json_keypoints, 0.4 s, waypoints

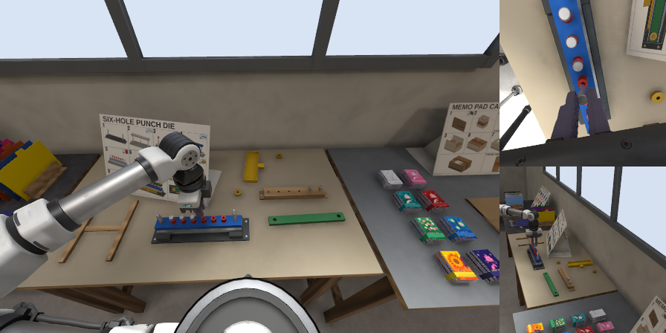R 557 133 133, 0 0 -100, 100 0 0, 12. Base. Camera 251 -2 612, 71 -2 -71, -3 -100 0
{"arm": {"points": [557.3, 133.7, 252.6, 541.0, 133.5, 132.6, 573.4, 133.5, 132.6]}, "base": [0.0, 0.0, 0.000]}

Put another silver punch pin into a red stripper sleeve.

{"arm": {"points": [558.1, 133.8, 241.2, 547.7, 133.6, 121.2, 568.2, 133.6, 121.2]}, "base": [0.0, -0.1, 0.000]}
